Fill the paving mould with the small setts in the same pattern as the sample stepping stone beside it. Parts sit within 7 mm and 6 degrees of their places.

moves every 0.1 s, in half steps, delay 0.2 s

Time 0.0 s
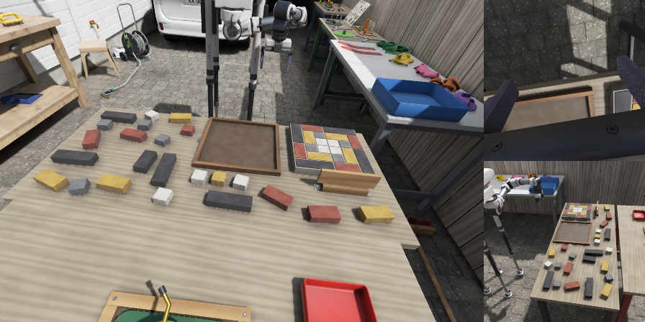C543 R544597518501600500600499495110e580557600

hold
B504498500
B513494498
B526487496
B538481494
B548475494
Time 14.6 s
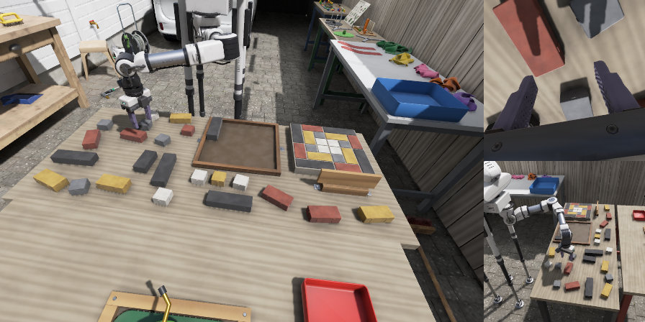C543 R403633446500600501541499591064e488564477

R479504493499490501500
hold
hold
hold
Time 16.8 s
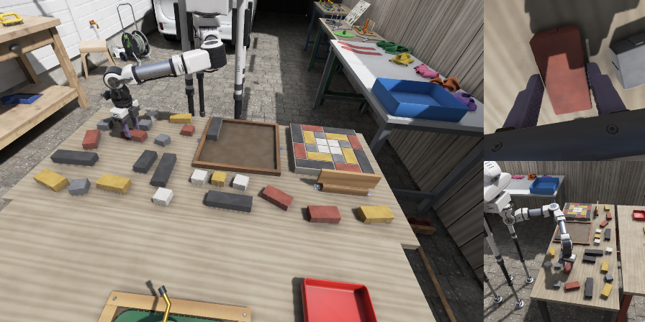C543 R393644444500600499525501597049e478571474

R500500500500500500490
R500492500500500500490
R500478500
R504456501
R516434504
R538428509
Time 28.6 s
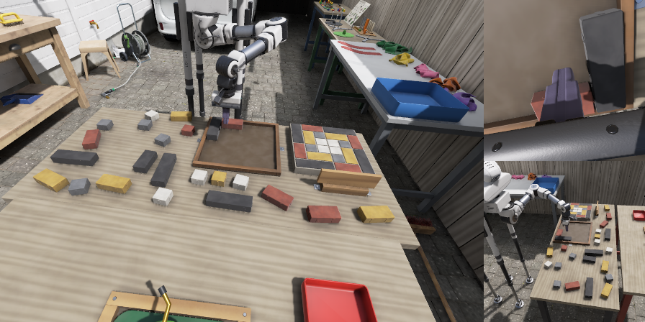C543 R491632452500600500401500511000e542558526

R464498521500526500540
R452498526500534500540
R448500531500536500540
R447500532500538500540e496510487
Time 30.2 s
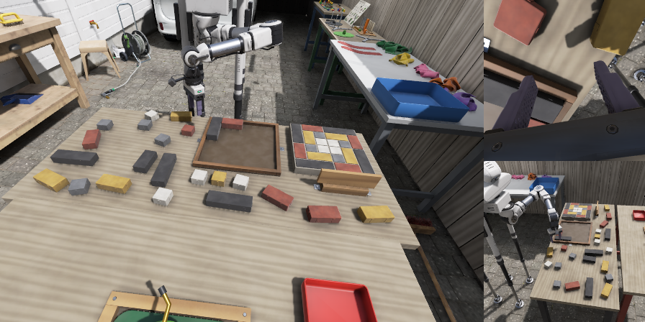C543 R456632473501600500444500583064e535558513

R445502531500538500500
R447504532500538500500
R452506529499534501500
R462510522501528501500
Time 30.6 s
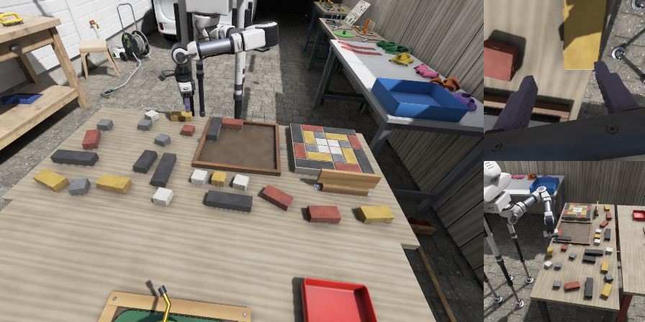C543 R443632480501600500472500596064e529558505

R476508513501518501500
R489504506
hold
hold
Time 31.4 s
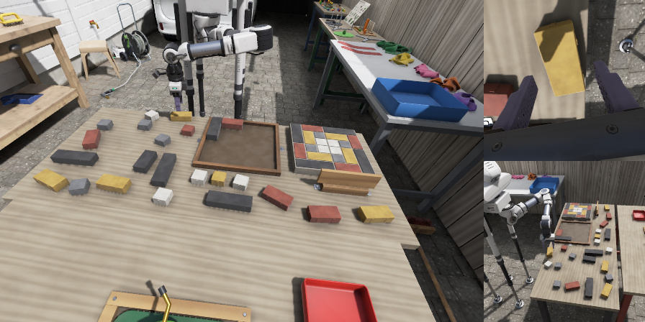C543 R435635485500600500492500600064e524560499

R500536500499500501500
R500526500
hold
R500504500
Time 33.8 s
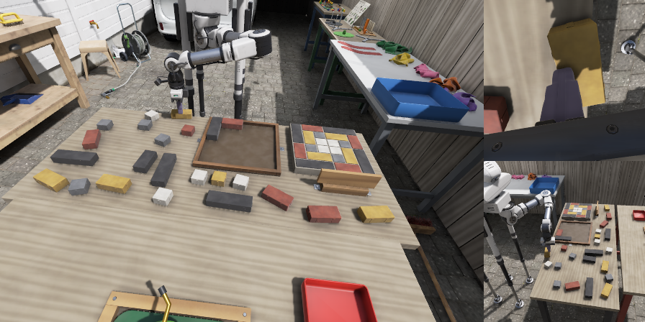C543 R435643486501600500492500600000e523564497

R527436484500482500500
R542448474501470499500
R552464469501462499500e536488543
R555478466501460501500e533494543
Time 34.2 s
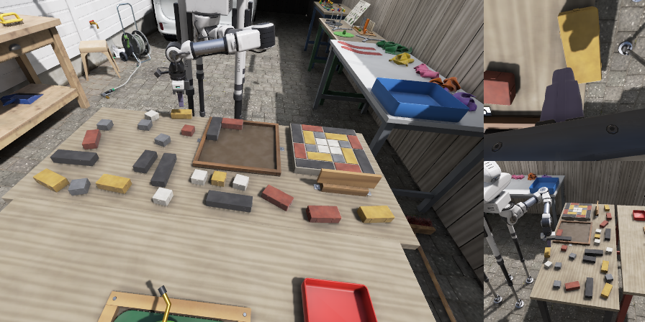C543 R438632484500600499486501599000e526558502

R555488466500460500500e529496539
R556494465500460500500
R555496466500460500500
R555500466500460500500
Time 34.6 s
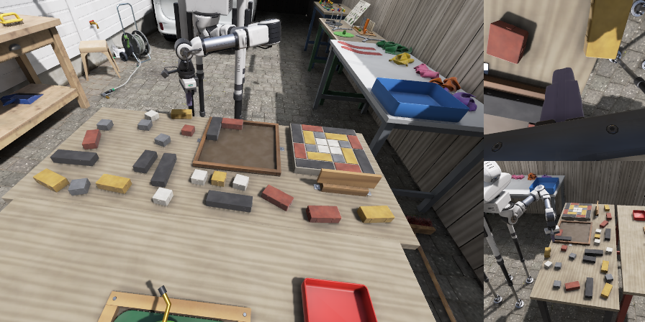C543 R450627477500600500457500590000e533556510

R555500466500460500500
R556500465500460500500
R555500466500460500500
R555502466500460497500
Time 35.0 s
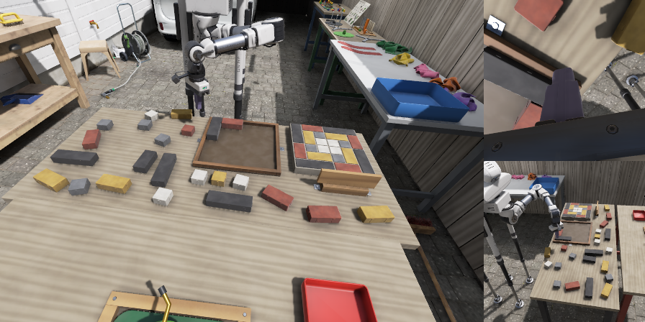C543 R461627469499600500433499574000e537556517

R555502466500460497500
R555500466500462500500
R555502466500460500500
R556504468500460500500
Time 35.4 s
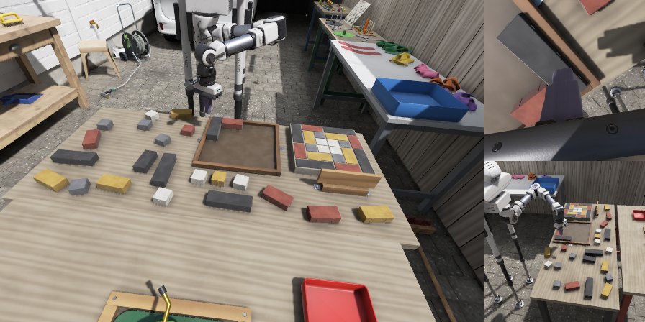C543 R472627463500600500415500553000e540555522

R555508466500460500500
R555510466500460500500
R548516471500466500500
R534522480500476500500
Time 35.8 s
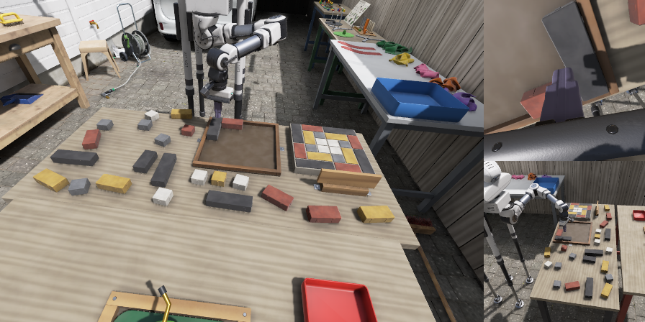C543 R482627457500600500405500530000e541556525

R520520488499486499500
R508510494499494499500
hold
hold
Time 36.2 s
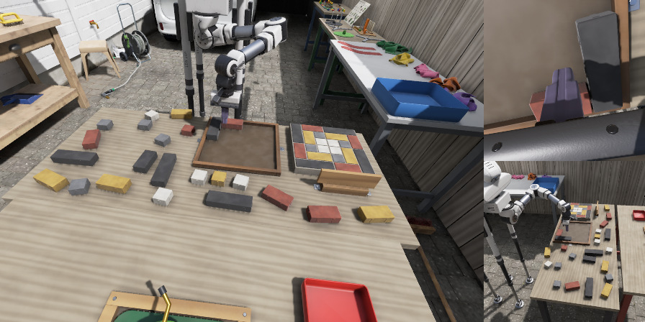C543 R489631452500600500401500512000e542557525

hold
R486500509500510500540
R471500519500520500540
R458500529500530500540
R451500533500534500540
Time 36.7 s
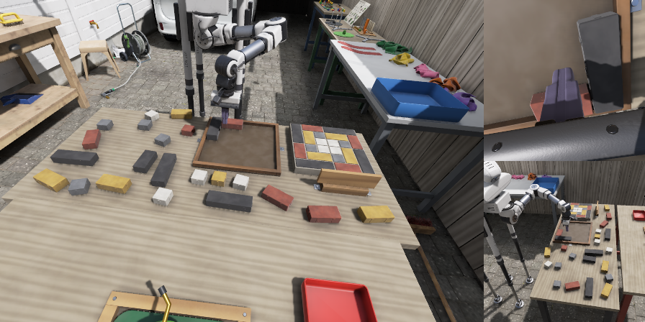C543 R489631452500600500401500513000e542557525

R447500538500538500540
R446498539500538500535
R447498538500540500500
R446500536500538500500
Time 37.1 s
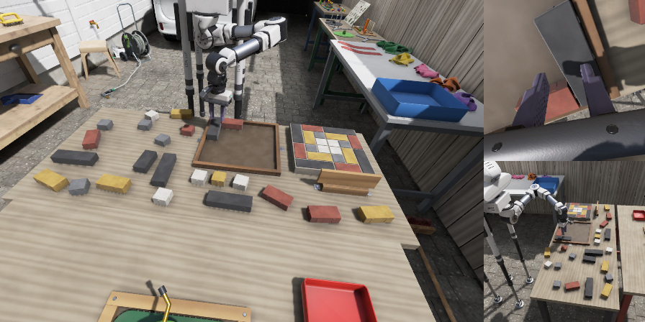C543 R480631459500600500407500536043e541557524

R446500536500538500500
R447500538500538500500
R447500538500540500500
R446500536501540501500e487510473
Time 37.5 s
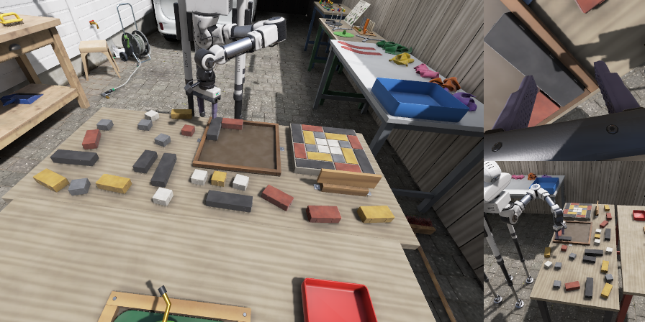C543 R469631466500600500420500559064e540556521

R446500536501538501500
R447500538500538500500
R446500539500538500500
R447500538500538500500
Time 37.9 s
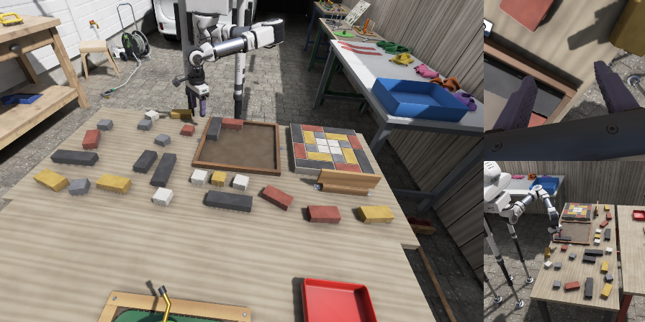C543 R459631473500600500437500577064e537557516

R446502536501538501500
R447504538500538500500
R447506538500538500500
R448510536500538500500
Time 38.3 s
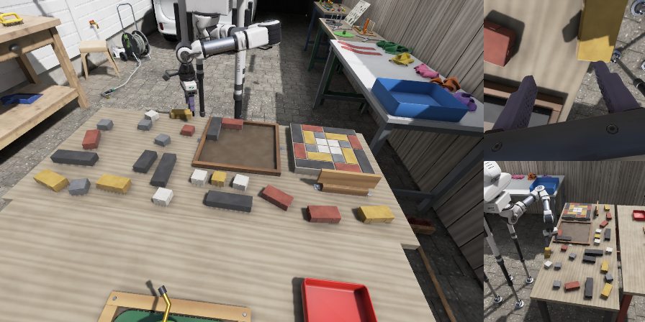C543 R447631482500600500463500593064e532557510

R458516529501530501500
R471518519501520501500
R486512509500510500500
hold
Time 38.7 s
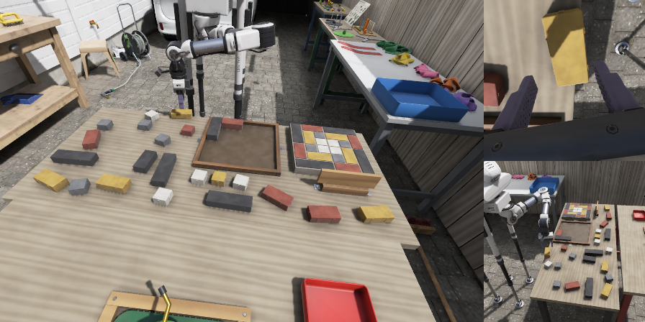C543 R437633489500600500487500599064e525559501

hold
hold
hold
R500510500
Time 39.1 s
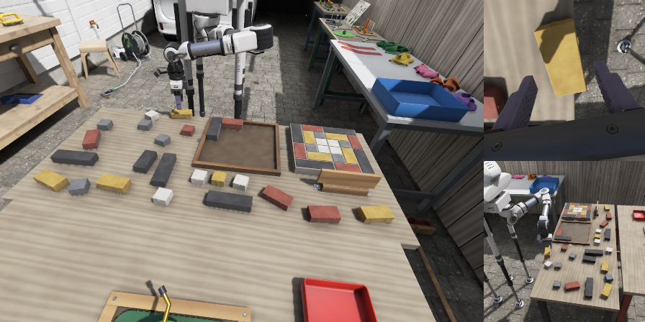C543 R435635490501600500492500600064e524559499

R503522500501498501500
R503536500
R501540499
R499536501
R500524500
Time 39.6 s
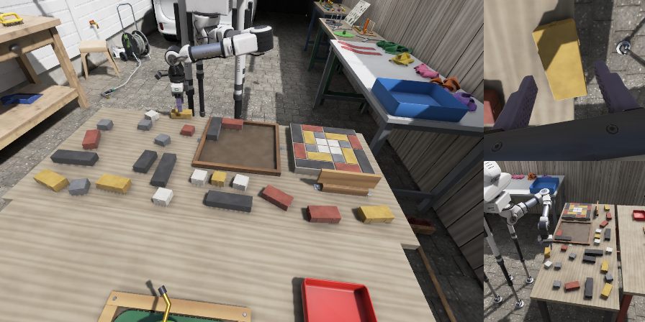C543 R435639490500600500491500600064e524562499

R499512499
hold
hold
R500500500
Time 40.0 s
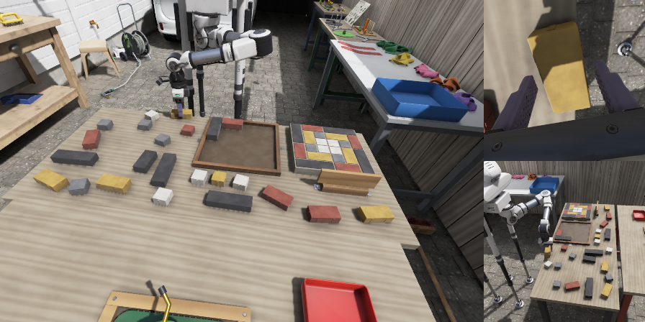C543 R435644490500600500491500600064e524564498

R500500500499500501460
R500500500500500500460
R500500500500500500460
hold
hold
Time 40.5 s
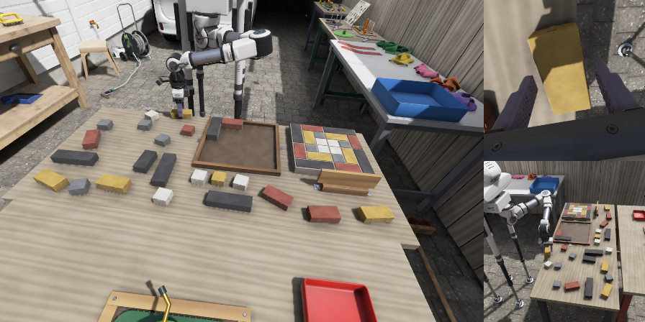C543 R435645490500600500491500600064e524564498

R500500500500500500460
R500500500500500500490
R500500500500500500490
R500498500500500500490
R500484500
R501468499
R510446496500494500500
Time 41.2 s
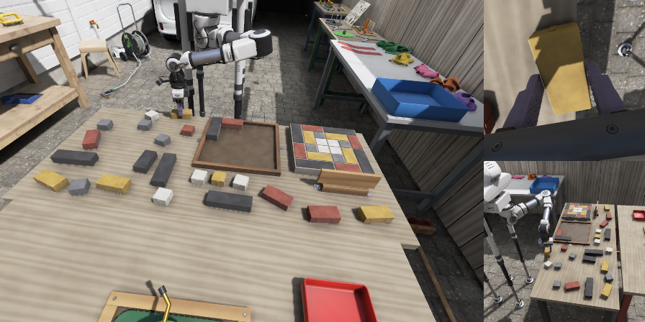C543 R435645490500600500491500600049e524564498

R520432488500488500500
R535436478500476500500
R547452468500466500500e538484547
R556470462499460499500e538492547
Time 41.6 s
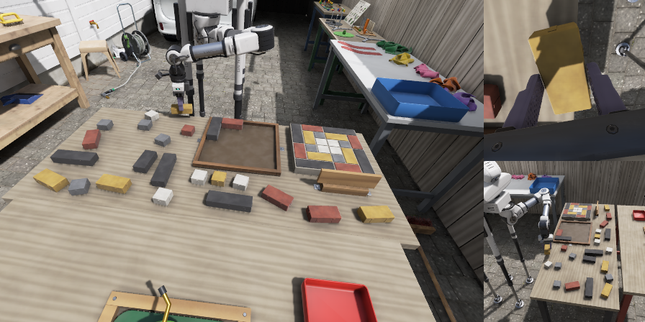C543 R437635489500600500487500599049e526559502

R556482462500460500500e532494545
R556490462500460500500
R556494462500460500500
R556498462499460499500
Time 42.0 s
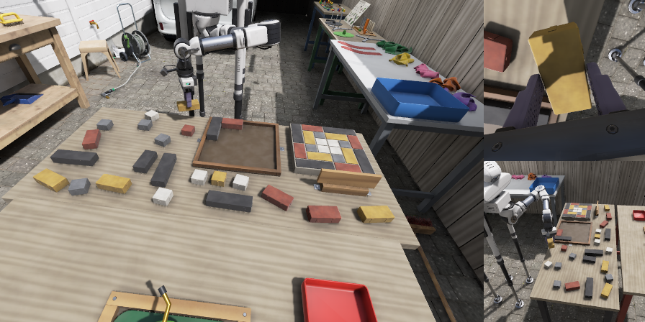C543 R447628482499600500462500593049e533557511

R556498462499460499500
R556498462500460500500
R556498462500460500500
R556500462501460499500
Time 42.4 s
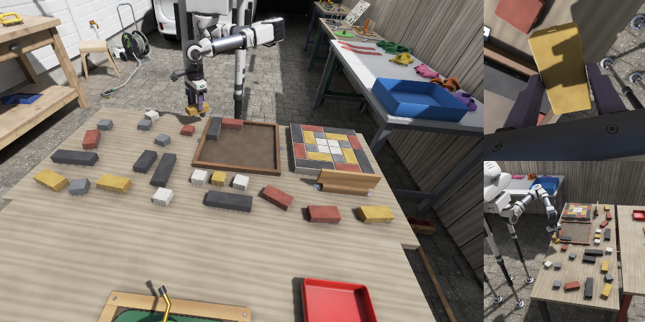C543 R457628475500600500441500580049e538556518

R556498462501462499500
R556498462500460500500
R556498462499460499500
R556502462499460499500
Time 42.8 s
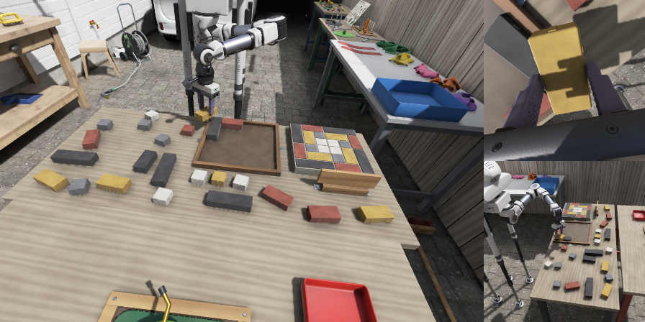C543 R469628467500600500420500560049e540555523

R556504462500460500500
R554508464500460500500
R553512465500462500500
R540518472500472500500
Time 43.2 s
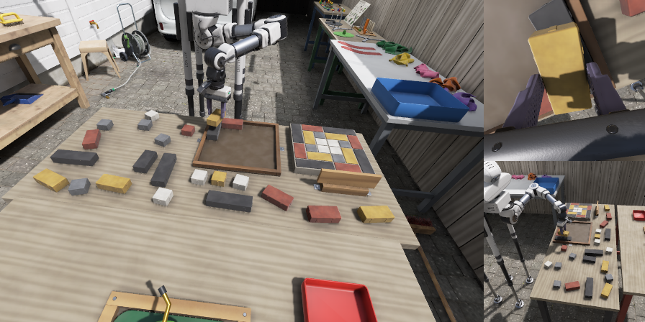C543 R481628459500600500405500532049e542555526

R527520481500482500500
R513514490499492499500
R506504497499496499500
hold
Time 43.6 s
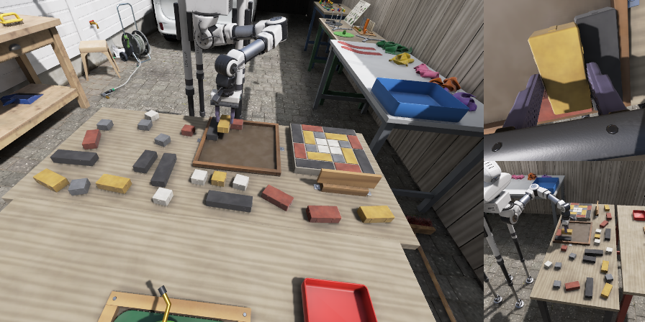C543 R490631453500600500401500513049e542557526

R499496501
R499498501
R499504501
R499510501501500501500
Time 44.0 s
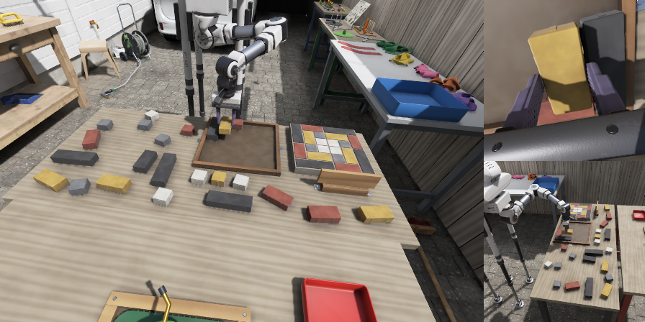C543 R491632452500600499401500510049e542557526

R499520501
R499526501
R497526503
R494520506
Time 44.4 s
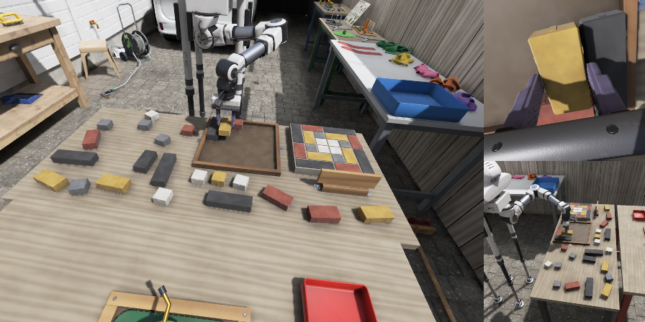C543 R490636453500600500401500510049e542559526

R493514507
R494510506
R497506503
R499506501500500500515
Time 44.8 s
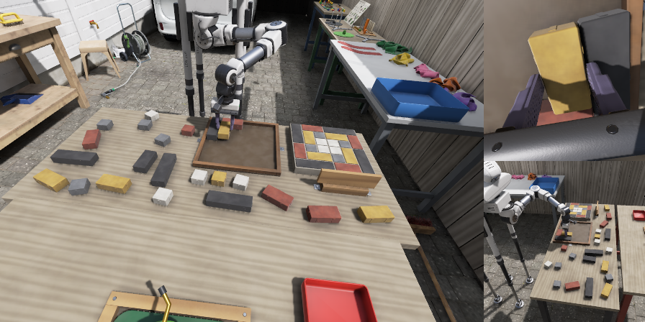C543 R490640453500600500401500510049e543561525

R499504501
hold
hold
hold
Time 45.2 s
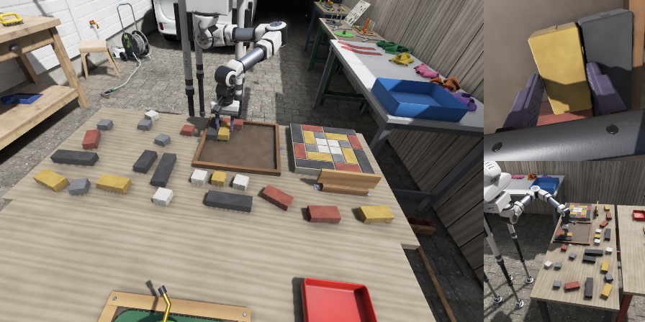C543 R489641454500600500400500510050e543561525

hold
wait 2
R500486500
R497474500
R477466503
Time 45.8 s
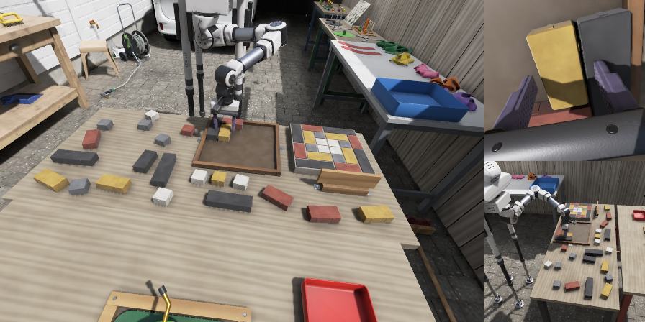C543 R489641454500600500401500510064e543561525

R453470505
R421478507
R400486509
R387494511e462500436
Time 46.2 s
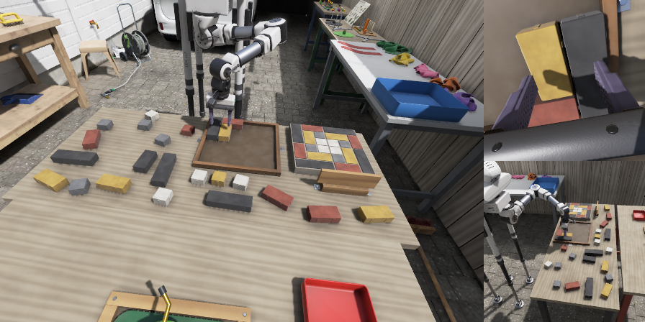C543 R483635454500600500400500510064e541558524

R386496512501502501500
R384500511
R384500511
R384500511500500500500
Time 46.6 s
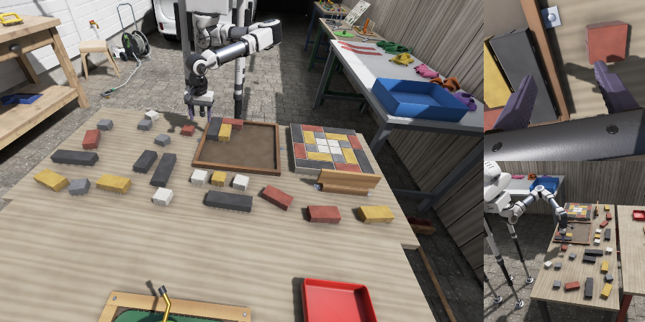C543 R460633457500600500401500511064e534557512

R386500512
R386500512
R386500512
R384500511500500500500
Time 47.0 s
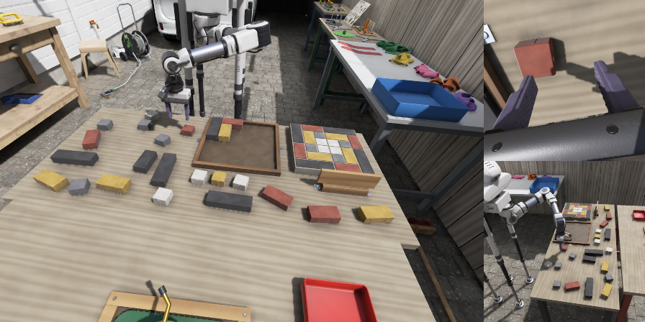C543 R437633459500600500401500511064e521557497

R386500509
R391502509
R401504510
R425506509
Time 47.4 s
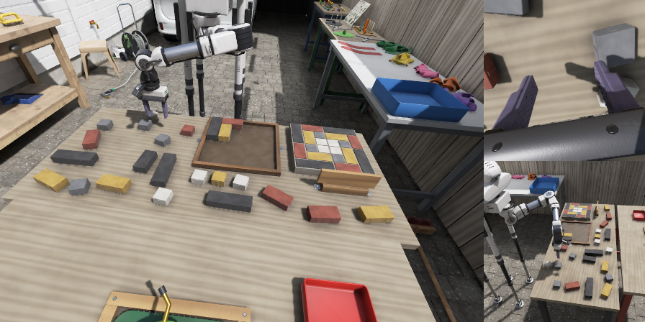C543 R413633462500600500401500511064e502557485

R451508505
R477506500
hold
hold
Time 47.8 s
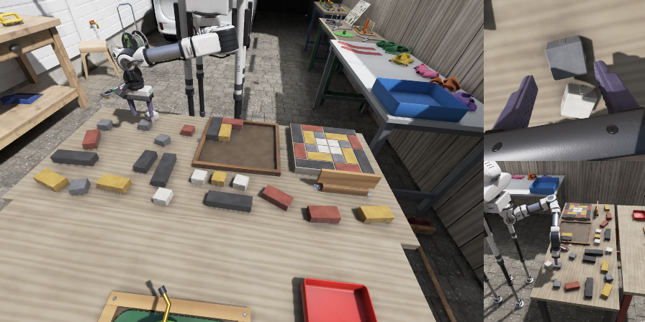C543 R399635463500600500401500511064e488558479

hold
R501510501
R500522500
R500534500
R500540500
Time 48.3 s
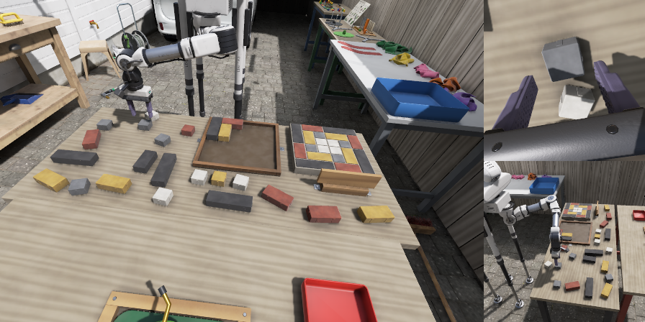C543 R399635463500600500401500511064e488559478

R499536501e494526494
R499524501
R500512500
hold
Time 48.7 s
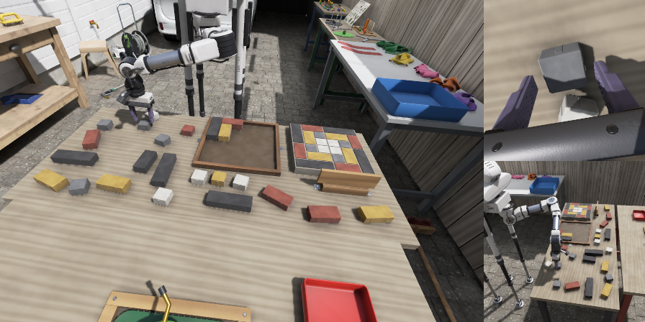C543 R399643463500600500401500511064e487563477

hold
hold
R500500500501500499460
R500500500501500499460
R500500500500500500460
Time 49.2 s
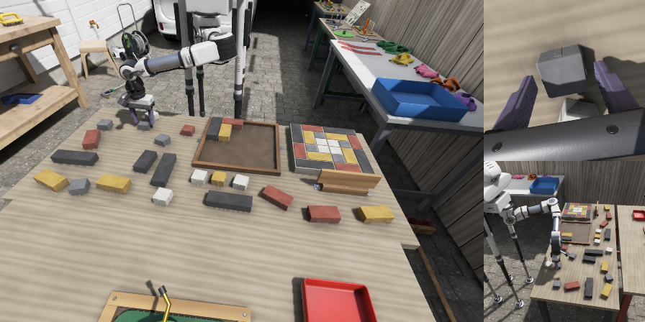C543 R399644463500600500401500511064e487564477

hold
R500500500500500500460
R500500500500500500490
R500492500500500500490
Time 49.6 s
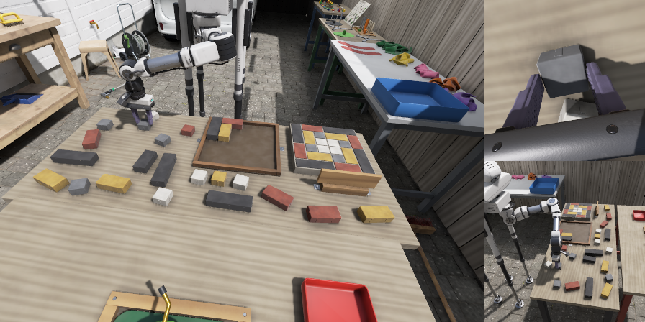C543 R399644463500600500401500511049e487564477

R500478500500500500490
R506458500
R514440500
R535432498
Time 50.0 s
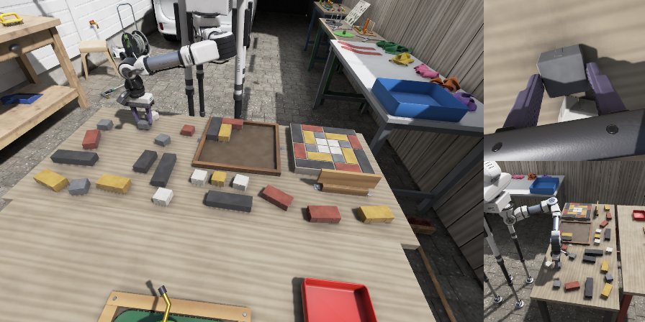C543 R399642463500600500401500511049e487563477

R564440497
R589456497
R605474495
R610488495
